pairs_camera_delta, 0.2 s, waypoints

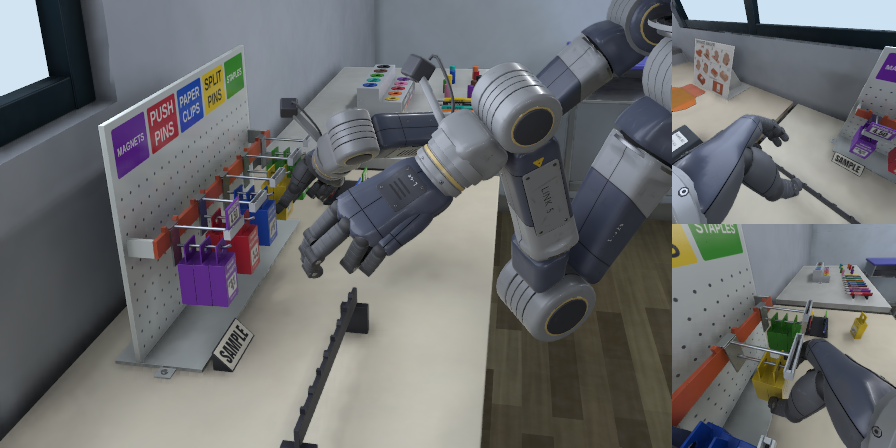R -85 -41 1290, -59 67 45, 22 -40 89, 40, tips 16 18 124, 24 72 125, 7 72 125, -10 42 58, -22 41 53. L 6 29 819, -34 58 74, 78 -27 57, 59, tips 15 -10 124, 24 -84 125, 6 -84 126, -10 -40 66, -22 -39 59. Base. Camera 1388, -3 -92 -40

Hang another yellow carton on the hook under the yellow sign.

R: position x=-1 y=+1 z=+0 grip=+3 thumb thumb_x=+0 thumb_y=-2 thumb_z=+0 index index_x=+0 index_y=+2 index_z=+0 middle middle_x=+0 middle_y=+2 middle_z=+0 ring ring_x=+0 ring_y=+0 ring_z=+0 little little_x=+0 little_y=+0 little_z=+0 | L: position x=+0 y=+0 z=+0 rotation rx=-0.1 ry=+0.0 rz=+0.0 grip=-1 thumb thumb_x=+0 thumb_y=+0 thumb_z=+0 index index_x=+0 index_y=+1 index_z=+0 middle middle_x=+0 middle_y=+0 middle_z=+0 ring ring_x=+0 ring_y=+0 ring_z=+0 little little_x=+0 little_y=+0 little_z=+0 | base forward=+0 left=+0 turn_left=+0.0
